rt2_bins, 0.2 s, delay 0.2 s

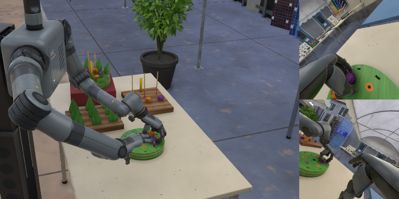R 470 -165 172, 29 41 -87, 66 57 49, 96, tips 17 -13 122, 29 106 123, 6 107 125, -18 107 121. L 526 89 59, 0 -1 -100, -100 -2 0, 40, tips 17 -18 124, 26 -75 124, 6 -75 124, -13 -40 63. Base. Camera 547 -1357 1038, -3 88 -47, 100 5 3

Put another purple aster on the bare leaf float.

0 128 128 128 128 128 128 0 128 128 128 128 128 128 128 128 128 128 128 128 128 130 142 128 128 128 148 128 128 128 128 128 128 128 128 128 128 128 128 128 128 128
